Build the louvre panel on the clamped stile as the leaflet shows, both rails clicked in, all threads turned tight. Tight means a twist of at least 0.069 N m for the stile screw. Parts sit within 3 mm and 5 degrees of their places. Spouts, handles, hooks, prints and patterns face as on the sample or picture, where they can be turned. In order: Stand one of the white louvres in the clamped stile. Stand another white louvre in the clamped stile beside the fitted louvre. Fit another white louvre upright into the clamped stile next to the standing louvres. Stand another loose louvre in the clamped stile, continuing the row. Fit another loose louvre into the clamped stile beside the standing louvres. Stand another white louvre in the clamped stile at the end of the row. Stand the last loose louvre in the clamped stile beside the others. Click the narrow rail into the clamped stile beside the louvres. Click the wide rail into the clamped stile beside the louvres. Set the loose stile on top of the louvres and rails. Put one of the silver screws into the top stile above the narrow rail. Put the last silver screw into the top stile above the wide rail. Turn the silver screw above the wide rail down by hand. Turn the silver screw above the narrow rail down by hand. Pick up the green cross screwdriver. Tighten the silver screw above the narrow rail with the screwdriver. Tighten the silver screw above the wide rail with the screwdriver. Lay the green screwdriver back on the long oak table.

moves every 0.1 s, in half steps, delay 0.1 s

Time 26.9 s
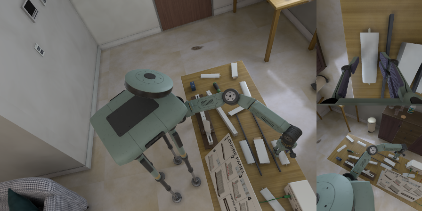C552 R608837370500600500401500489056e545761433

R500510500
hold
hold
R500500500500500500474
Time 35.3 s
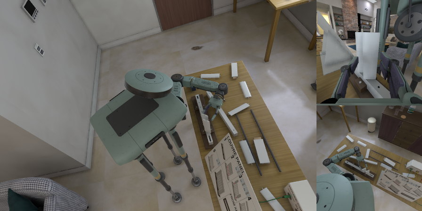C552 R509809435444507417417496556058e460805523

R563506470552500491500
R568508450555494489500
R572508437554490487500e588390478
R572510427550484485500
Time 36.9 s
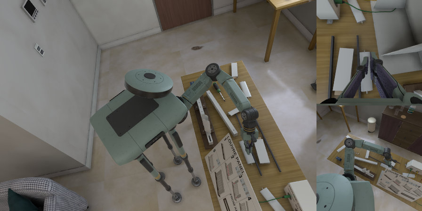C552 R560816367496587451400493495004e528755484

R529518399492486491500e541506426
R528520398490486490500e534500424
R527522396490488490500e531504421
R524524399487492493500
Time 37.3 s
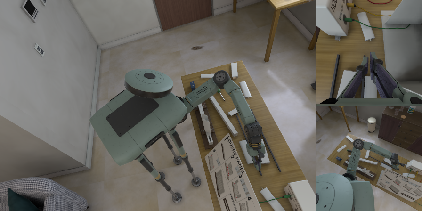C552 R566820344507584447401499485004e537756466

R522526397482494494500
R521530401481494495500
R515532411479498496500
R510528436482500497500
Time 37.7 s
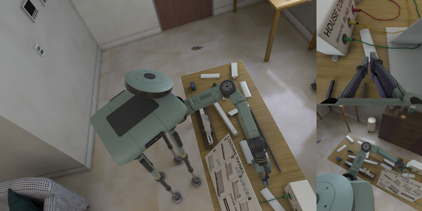C552 R571825322513577437402501481004e544761449

R505522462486500498500
R503514482
hold
hold
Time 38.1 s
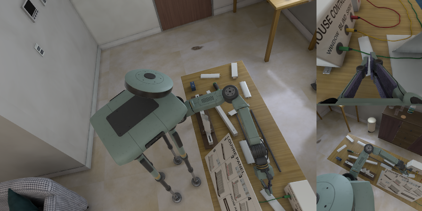C552 R572829314513571431402500482004e546768444

hold
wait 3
R500502500
R500506500
R500508500498502501500
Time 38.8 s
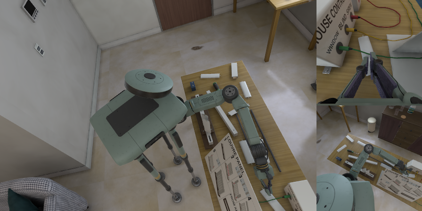C552 R572829314513571431402500482004e546768444

R500510500
R500510500
R500510500
R500510500
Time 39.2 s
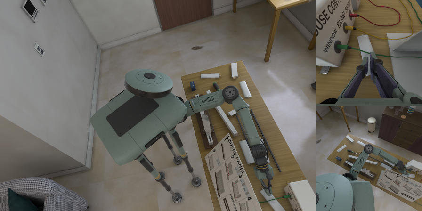C552 R572831314512571430402500483004e546770444

R500510500
R500510500
R500510500
R500508500
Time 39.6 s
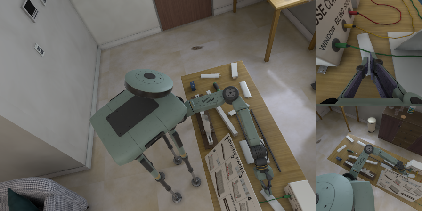C552 R572834314512571430402500482004e546771444

R500508500
R500508500
R500500500
hold
hold
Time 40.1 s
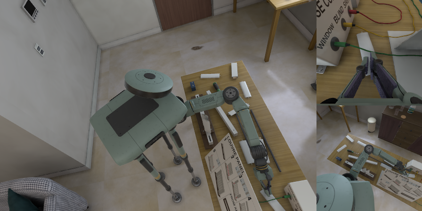C552 R572834314512571430402500482004e546771444

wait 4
R498502501
R494502512
R489502522
R485502530
R484502534
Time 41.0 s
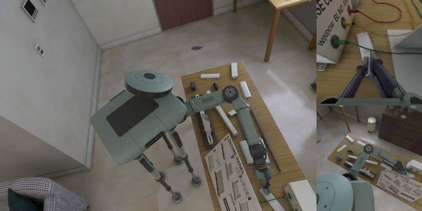C552 R571834317512571430402500482004e546770446

R485502535
R483502537
R482502535
R482502535
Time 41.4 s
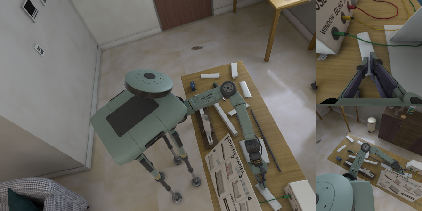C552 R567834324512570430402500482004e544768454

R483502537
R485502535
R482502535
R484502534
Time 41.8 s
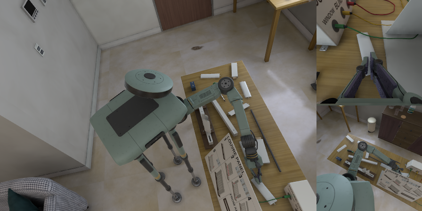C552 R563834332513570430402500482004e542766461

R487502531
R487502526
R491502515e493488511
Re497490500
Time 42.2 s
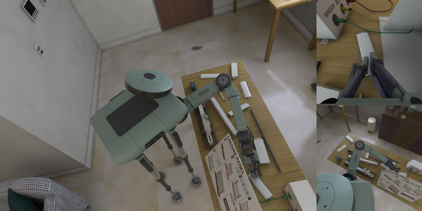C552 R560834339513570430402500482004e539765468

hold
hold
R502492499506498501540
R503482495512496506540
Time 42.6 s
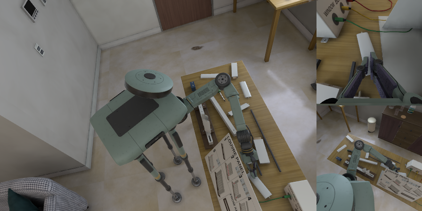C552 R559834340512571431402500482004e539763467

R504476486523492510540
R506476479534490514540e513472430
R509480472541486516539e519488412
R511486466545484515500e517488391
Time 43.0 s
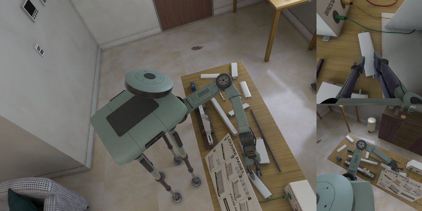C552 R560830337511582444403497477028e540758459

R513486462547486514500e514494373
R514484460547486511500e506500367
R514486463544486510500
R512492467540486509500
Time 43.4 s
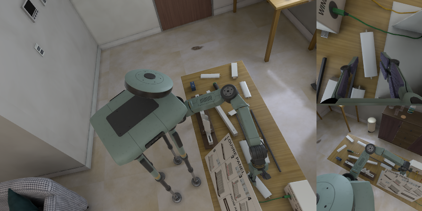C552 R563827330505597476406496465058e543757433

R508498478528490506500
R502504490518494503500
hold
R502502499
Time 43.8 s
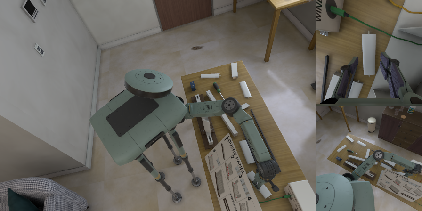C552 R565826325500600499410499457058e541758412

R502502499500500500500
hold
hold
hold
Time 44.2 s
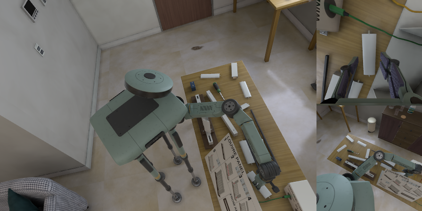C552 R565826324500600500410500457058e541758411

hold
R501508502
R500520500
R498536501
R498544501
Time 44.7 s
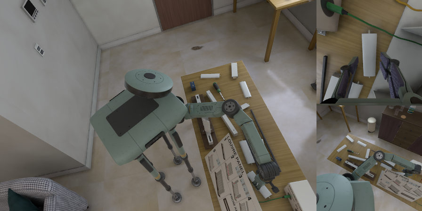C552 R565830325500600500410500457058e541760412

R500540500500498500500
R499530498
R498522501
R501516502
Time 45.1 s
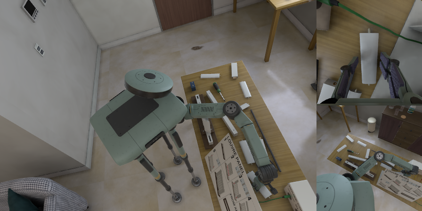C552 R565838325500600500410500456058e542764411

R502508499
hold
hold
R498500501500500500471
hold
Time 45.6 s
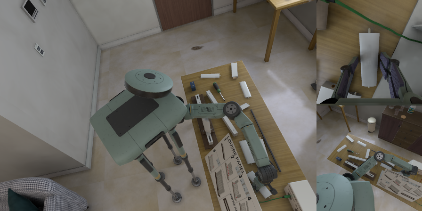C552 R565839325500600500410500456058e542764411

hold
hold
hold
hold
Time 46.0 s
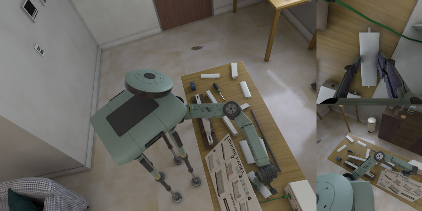C552 R565839325500600500410500456045e542764411

hold
hold
hold
hold
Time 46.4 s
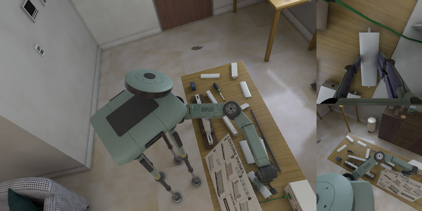C552 R565839325500600500410500456045e542764411

R502486499
R501470502500502500500
R504458517505514503500
R507454538512524508500
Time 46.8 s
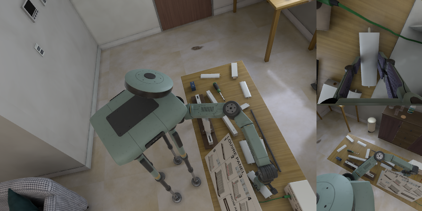C552 R565836325500600500410500457045e542763412

R513460564516532510500
R518470589517538512500
R518474601516538513500
R516476606514536514500
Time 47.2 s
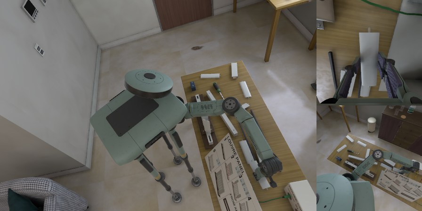C552 R568826341494599512402496483045e543758421

R513476602513534516500
R510474602511534517500
R509472603509532518500
R506470603508530519500
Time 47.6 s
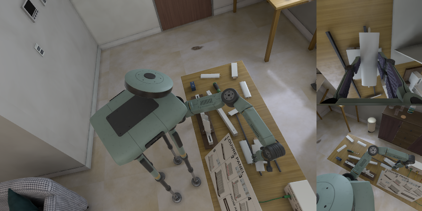C552 R570821363487597522401485508045e543756435

R503468603505530519500
R501464600504530520500
R495460599502526522500
R491458597499524524500
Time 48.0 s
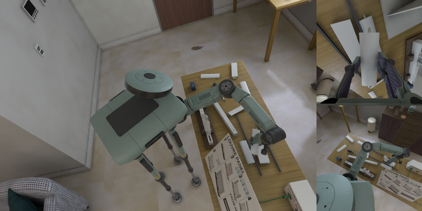C552 R571814383480594528408472527045e542754446

R484456595496522524500e477484567
R477452593493522526500
R471448588489518527500e470484568
R464446583484512528500e460468565
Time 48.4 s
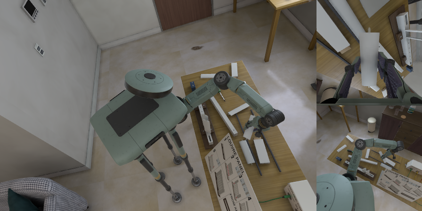C552 R567804404469590529420459544045e537751461

R455446575480508529500e449456561
R444448571475504533500e441454561
R432452562468500534500e439468567
R423454557464494535500e433482577
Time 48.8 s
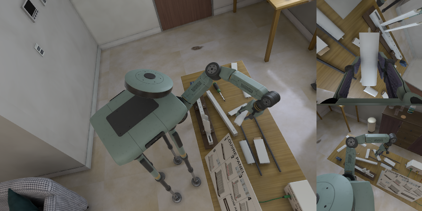C552 R558793421452586519434451556045e526742476

R420466547460488533500e439518587
R418476538457484532500e441550599
R417488534454482529500e433560598
R420498528455480526500e423562593
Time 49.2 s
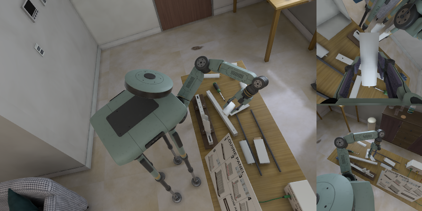C552 R538785433431571486441456568045e507748500

R422510524452476523500e414572587
R425520522451476522500e405574579
R429530521451476519500e398572567
R434536520453474518500e393584558
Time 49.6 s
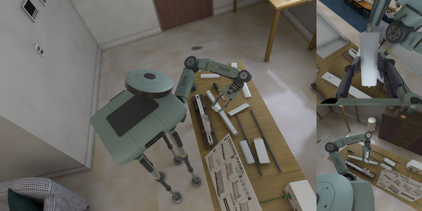C552 R523787437427552456436470570045e492759514

R440544518451474516500e392604548
R444550517450474512500e391616534
R452550511453476509500
R458546505458476508500
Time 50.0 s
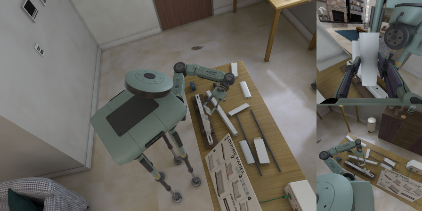C552 R508797442436518426424490564045e462787525

R474532500470484504500
R488516494483490501500
R495508494493496501500
hold
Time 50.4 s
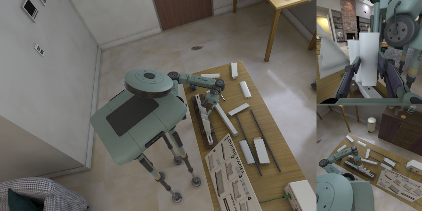C552 R503803442444500417417500556045e453798524

R500500500
hold
hold
hold
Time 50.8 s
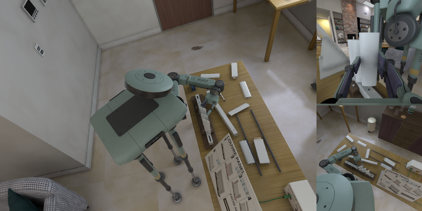C552 R503803441444500417417500556045e452799524

hold
R500502500
R500506500e497494503
R500508500
R500508500
R500508500
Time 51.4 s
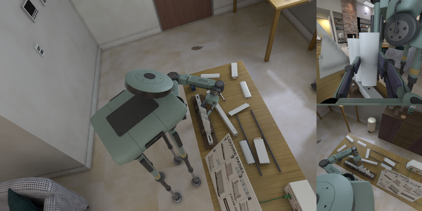C552 R503805441444500417417500556045e452798524

R500508500
R500510500
R500510500
R500510500
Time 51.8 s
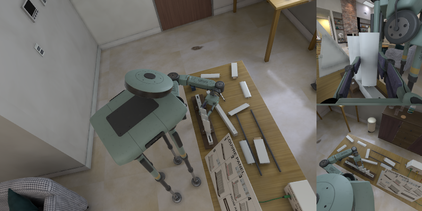C552 R503807441444499417417500556045e452800524

R500508500
R500506500
hold
hold
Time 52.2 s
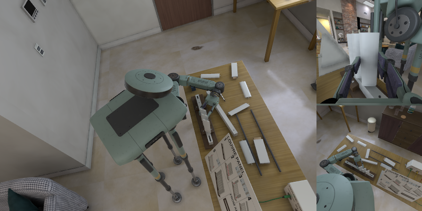C552 R503808441444500417417500556045e452801524

hold
R500500500500498500513
hold
R500500500500500500500
hold
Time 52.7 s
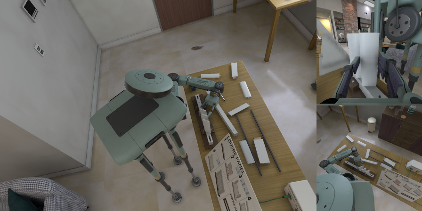C552 R503808441445500417417500555057e452801524

hold
hold
hold
hold
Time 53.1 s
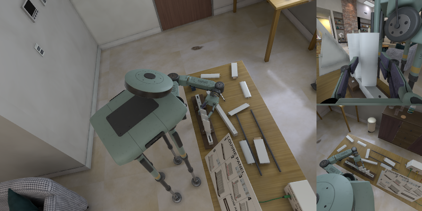C552 R503808441445500417417500555058e452801524

R507500512
R519498523502500499500
R538498521513502497500e535476505
R554500513525502496500e559454506
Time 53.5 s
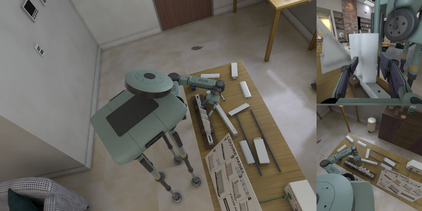C552 R506808445445502417417500555058e453801524

R569504490537502491500e578434504
R580508466548502489500e596418497
R574510455552500489500e592410487
R566512454552498489500
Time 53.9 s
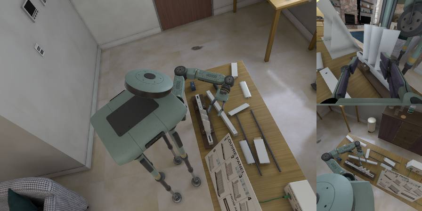C552 R521809441444530423417488555058e470787525

R559512455552496489500
R555512453555496489460
R549516453555494489460e568400453
R545518451553490486460e564418449
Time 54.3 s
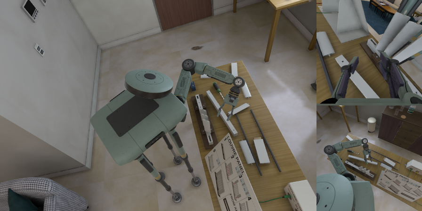C552 R534812431449563441415473545055e488768518

R544520444550488485460e568460453
R544522434549486484463e579490449
R542526422546484481500e583488438
R537526416541484480500e584490429
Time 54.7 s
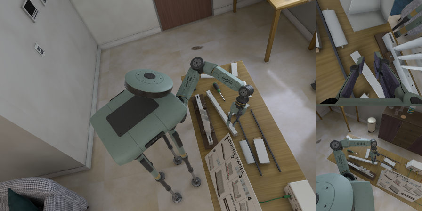C552 R544817418461586466409469526022e505757507

R536528411533482481500e585506427
R535530410528482480500e579512423
R532532410525482480500e573506413
R531532411521482478500e561494407
